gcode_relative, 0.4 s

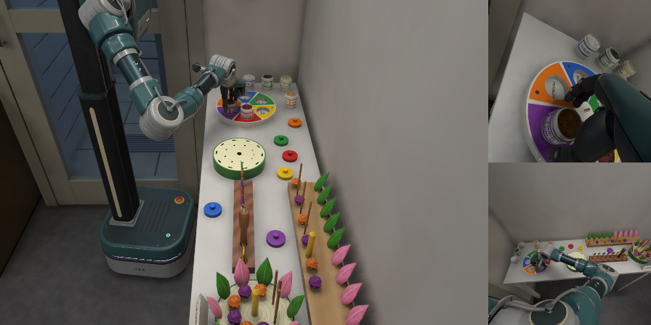R 387 43 60, 0 0 -100, 22 97 0, 66, tips 15 6 124, 24 87 126, 7 87 125, -10 40 61, -22 40 56. Base. Camera 560 -1229 841, -7 76 -64, 99 10 2

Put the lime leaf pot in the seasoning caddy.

G91 G1 X16.3 Y31.4 Z39.1 A0.0 B0.0 C0.0 S66.2
M100 (ring) 0.3 -0.9 2.8
M100 (little) -0.1 0.5 1.5
